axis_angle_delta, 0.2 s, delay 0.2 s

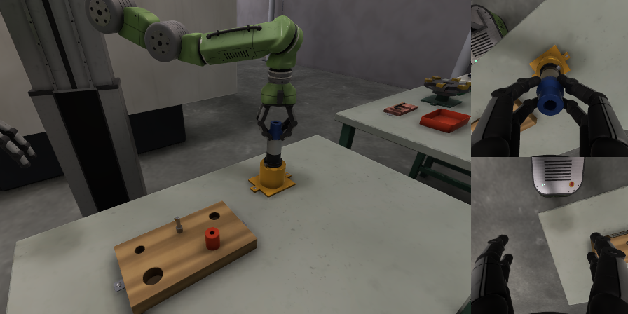R 381 -80 239, 0 0 -100, 0 100 0, 126, tips 18 -74 147, 18 74 147, -18 74 147, -18 -74 147. L 332 577 181, 0 0 -100, 34 94 -1, 24, tips 23 19 146, 18 -22 147, -18 -16 146, -18 19 146. Base. Camera 933 268 497, -82 26 -51, 30 95 -1

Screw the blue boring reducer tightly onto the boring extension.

right position: 0.0 0.0 0.0
left position: -0.1 -0.1 0.2; rotation: -0.20 -0.17 -0.96 0.5; gripper: 3.8; thumb: -0.3 1.1 0.0; index: 0.0 -0.9 -0.1; middle: 0.0 -1.4 0.0; ring: 0.0 1.1 0.0
base: 0.0 0.0 0.0
